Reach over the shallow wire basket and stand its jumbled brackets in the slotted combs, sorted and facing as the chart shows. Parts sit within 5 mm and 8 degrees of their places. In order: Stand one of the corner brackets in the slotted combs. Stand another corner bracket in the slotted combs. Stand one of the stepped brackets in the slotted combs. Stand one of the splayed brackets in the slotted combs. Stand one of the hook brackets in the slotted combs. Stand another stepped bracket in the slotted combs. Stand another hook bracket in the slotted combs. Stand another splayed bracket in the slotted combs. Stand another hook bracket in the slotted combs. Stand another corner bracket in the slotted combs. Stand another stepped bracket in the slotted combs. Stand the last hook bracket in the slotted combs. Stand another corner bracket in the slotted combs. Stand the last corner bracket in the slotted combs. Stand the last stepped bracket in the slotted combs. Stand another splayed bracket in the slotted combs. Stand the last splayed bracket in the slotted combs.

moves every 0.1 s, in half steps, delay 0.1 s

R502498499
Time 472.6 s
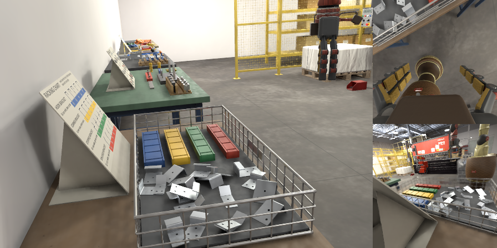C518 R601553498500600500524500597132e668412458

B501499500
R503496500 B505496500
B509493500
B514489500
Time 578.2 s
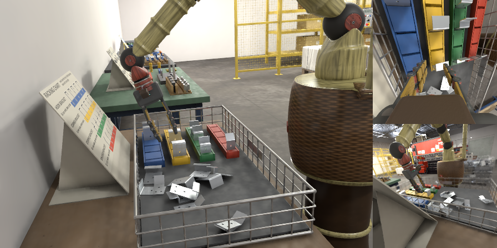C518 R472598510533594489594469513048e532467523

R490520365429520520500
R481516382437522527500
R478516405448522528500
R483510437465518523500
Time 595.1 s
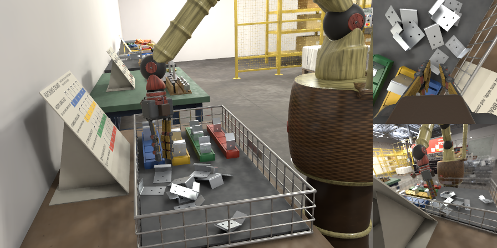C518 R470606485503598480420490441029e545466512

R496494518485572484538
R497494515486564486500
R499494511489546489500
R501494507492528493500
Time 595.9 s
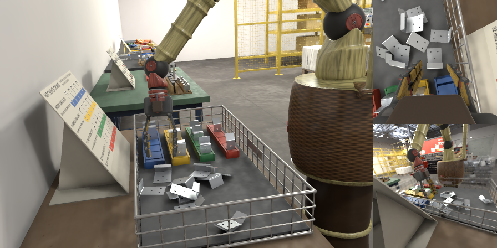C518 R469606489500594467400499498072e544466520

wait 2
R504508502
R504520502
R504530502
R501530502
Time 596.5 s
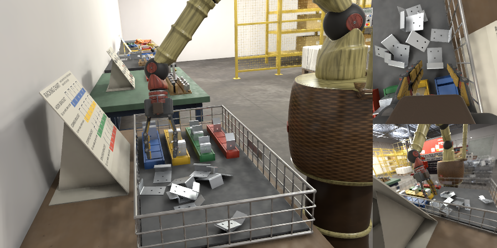C518 R469608489500594467400499497072e543467520

R503530500
R503526500500500500460
R503516500498500501460
R501508502498500501460
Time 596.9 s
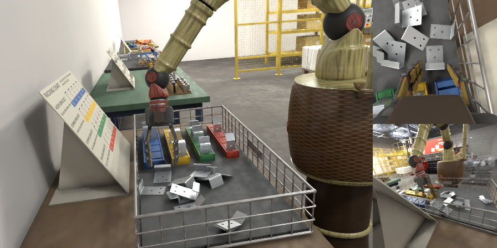C518 R469615489500594467400500497072e541472520

R502502503
hold
R503496500500500500460
R503496500500500500460
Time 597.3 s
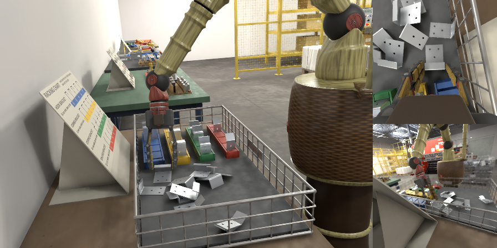C518 R469617489500594466400499497060e540473520

R503496500500500500490
R503496500500500500490
R503496500500500500490
hold
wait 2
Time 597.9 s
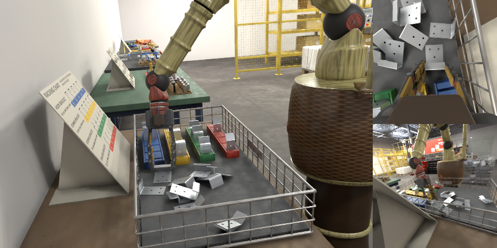C518 R469617489500594466400499497055e540473520

hold
R504488502
R502476503
R500450503499506496500
R501428504497516490500
R497416510492538481500
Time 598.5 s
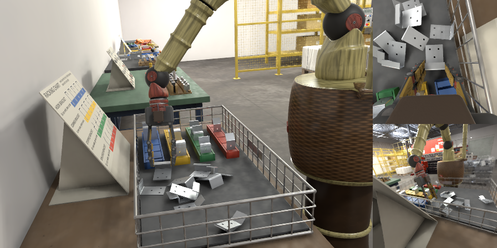C518 R469612489501594466400500499055e541470520

R498416514488556469500
R495422517487562462500
R494426515488564459500
R494430515488564459500
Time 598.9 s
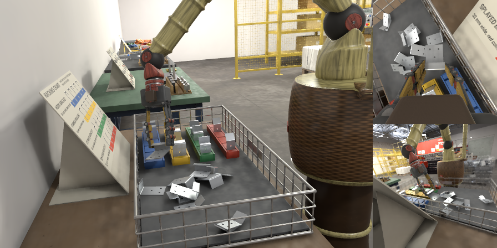C518 R468595491506591459408521533055e543462524

R494432515486562457500
R492448516488560456500
R492466516488560453500
R494482518487558452500
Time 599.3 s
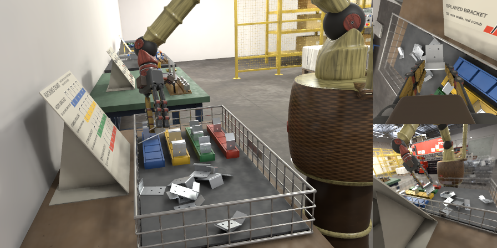C518 R466583494511584448443549566055e542459530

R492488516487556452500
R494492518489556450500
R494492518489554447500
R495490519491552446500
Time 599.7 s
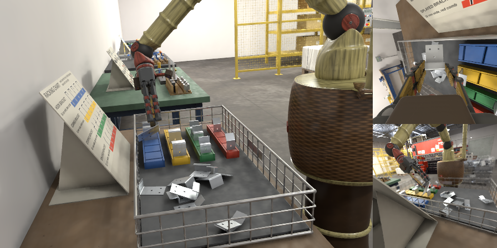C518 R464581497516575435496566575055e537464536

R493492521489550445500
R492492522488548443500
R492492522487546442500
R493492523487544439500
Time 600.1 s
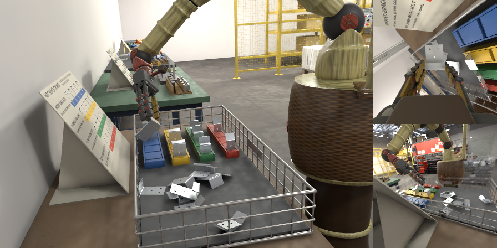C518 R462580501518562424550561562055e533471543

R494498525489542437500
R493520526488538436500
R494546525486536437500
R496566524488530443500
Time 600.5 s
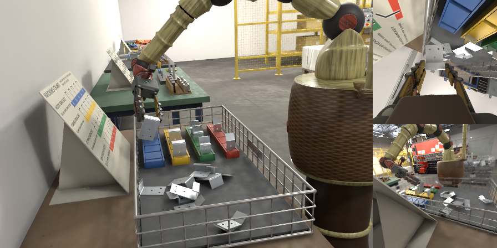C518 R460581506518548414588532536055e529482550

R498570520490522455500
R500554513493514472500
R502530506499508488500
R504508502
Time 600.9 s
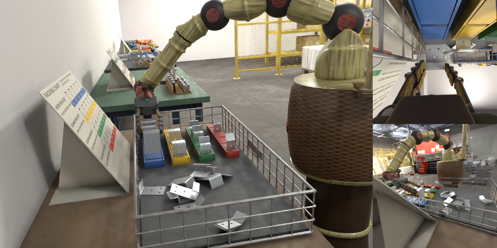C518 R458595510517535408598501519055e525501556

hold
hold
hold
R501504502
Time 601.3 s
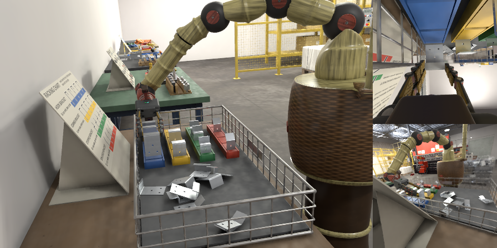C518 R459597510516535408598500518055e525502556

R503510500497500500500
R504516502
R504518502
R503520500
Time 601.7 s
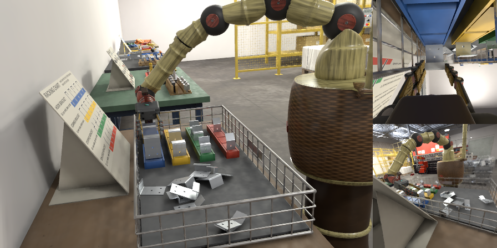C518 R459599510517534408598500518055e524505556

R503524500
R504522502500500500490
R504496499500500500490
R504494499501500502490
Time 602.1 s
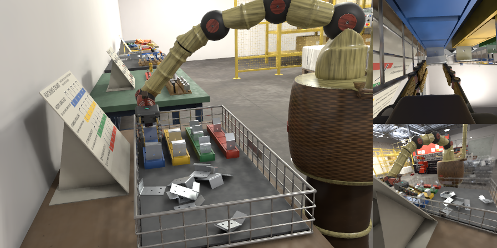C518 R458602511517533407598500518046e524510556

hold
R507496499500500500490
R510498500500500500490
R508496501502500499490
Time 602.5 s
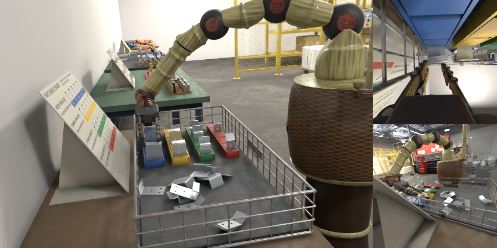C518 R458602510516533407598501517038e524508556

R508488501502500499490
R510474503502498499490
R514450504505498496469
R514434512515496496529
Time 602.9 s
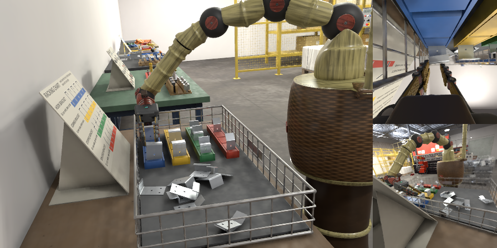C518 R457600510516535407599501517031e524505556

R514444527539494497500
R507474538560494498500
R500500546571496503500
R498514552570498508500
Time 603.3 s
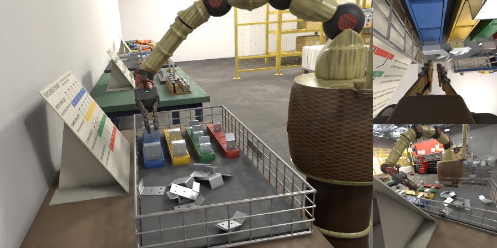C518 R460591515518556419598496518011e527485553

R496514557565498515500
R497510554558498518500
R497504541541498516500
R500500526524498511500
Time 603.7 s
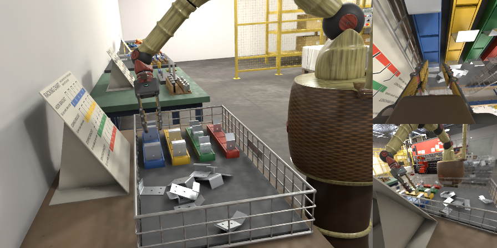C518 R458595526511587453598497517043e533468545

R501500514512498506500
hold
hold
hold
